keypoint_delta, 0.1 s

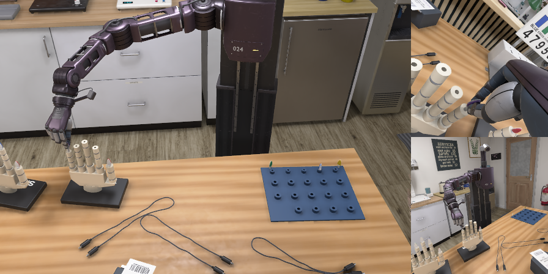R -427 807 949, 1 99 -10, -21 -10 -97, 0, tips 13 33 105, 14 45 106, 5 37 56, -8 35 50, -18 34 46. Base. Camera 1877, 0 63 77, 100 0 0

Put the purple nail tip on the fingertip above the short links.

R499504499t501507498i501493498m500500500r500500500l500500500 B500500500
